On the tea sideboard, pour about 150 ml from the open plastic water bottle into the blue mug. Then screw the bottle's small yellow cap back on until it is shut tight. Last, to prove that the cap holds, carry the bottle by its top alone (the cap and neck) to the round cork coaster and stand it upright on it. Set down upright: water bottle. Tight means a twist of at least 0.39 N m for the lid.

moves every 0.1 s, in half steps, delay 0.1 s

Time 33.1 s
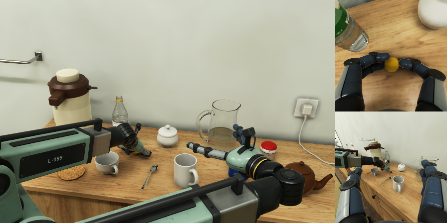C528 R534618437450507586586498550126t500425646i512574647m488574647e541614374 L470693530508574567593519468023t500525628i512490631m488479630e451641471

Lt500499501i500503499
Lt500496501i500500499m500502500
Lt500495500i500501498m500503499
L500502500
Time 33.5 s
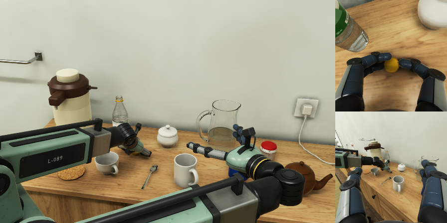C528 R534618437450507586586498550126t500425646i512574647m488574647e541614374 L470693530508574567593519468021t500524628i512492631m488479630e451641470

Lt500496499i500503498m500505499
Lm500504499
hold
hold
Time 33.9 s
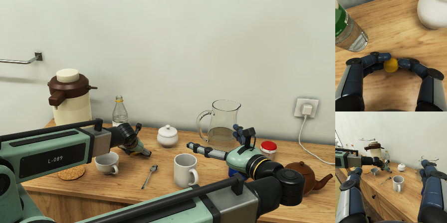C528 R534618437450507586586498550126t500425646i512574647m488574647e541614374 L470693530508574567593519468019t500522629i512492631m488479630e451641470

hold
hold
hold
R494504508t500511500i500488500m500488500 L500494500
